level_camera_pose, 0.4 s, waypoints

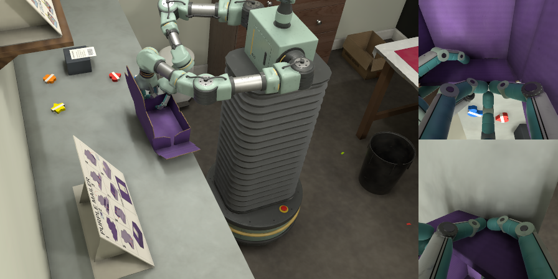R -155 1385 1547, -48 85 -22, 87 46 -16, 8, tips 0 -12 145, 8 2 143, -13 8 145. L -198 1323 1527, -10 98 18, -60 9 -80, 7, tips 0 10 140, 7 -5 141, -14 -8 145. Base. Camera 2269, 4 72 70, 100 -6 0
R461846637452585478587546484008t500500500i500500500m500500500 L451831632490598518440509420007t500500500i500500500m500500500 B500500500

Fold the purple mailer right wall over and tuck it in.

R461846637452585478588546484010t500495500i505506502m499500499 L453827632492598519440510420030t500519507i517491505m490494501
